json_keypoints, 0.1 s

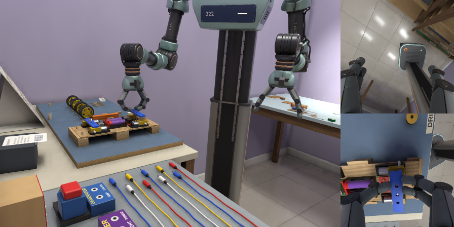R 389 -280 94, -1 4 -100, -86 50 2, 18, tips 0 -19 130, 12 16 131, -12 16 131. L 257 253 147, 0 0 -100, 0 -100 0, 126, tips 0 75 145, 12 -74 147, -12 -74 147. Base. Camera 1267 310 379, -87 -42 -27, -44 90 4
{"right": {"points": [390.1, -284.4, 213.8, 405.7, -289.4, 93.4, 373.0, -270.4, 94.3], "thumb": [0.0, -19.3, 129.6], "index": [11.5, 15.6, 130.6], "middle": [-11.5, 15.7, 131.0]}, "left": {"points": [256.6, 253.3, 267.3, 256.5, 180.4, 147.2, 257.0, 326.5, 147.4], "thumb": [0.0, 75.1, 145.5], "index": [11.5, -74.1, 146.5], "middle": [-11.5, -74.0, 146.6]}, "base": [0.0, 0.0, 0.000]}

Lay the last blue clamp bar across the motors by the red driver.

{"right": {"points": [390.0, -284.6, 202.9, 399.5, -285.9, 82.7, 379.4, -274.2, 83.2], "thumb": [0.0, -15.4, 127.6], "index": [11.5, 11.9, 128.9], "middle": [-11.5, 14.0, 130.1]}, "left": {"points": [256.8, 253.1, 267.3, 256.7, 180.4, 147.2, 257.2, 326.5, 147.5]}, "base": [0.1, 0.1, 0.000]}
